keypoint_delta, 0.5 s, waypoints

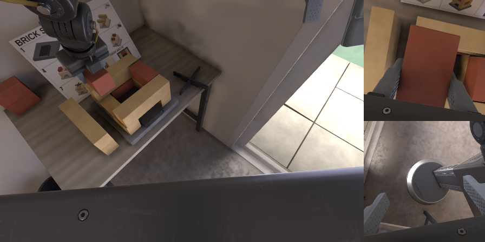R 193 134 220, 24 89 -39, -18 -35 -92, 110. L -274 391 378, -27 93 25, 68 0 73, 57. Base. Camera 1379, 0 88 48, 100 0 0

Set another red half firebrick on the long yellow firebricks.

R500499499500501500500501500 L505586496492499495508500508 B500500500
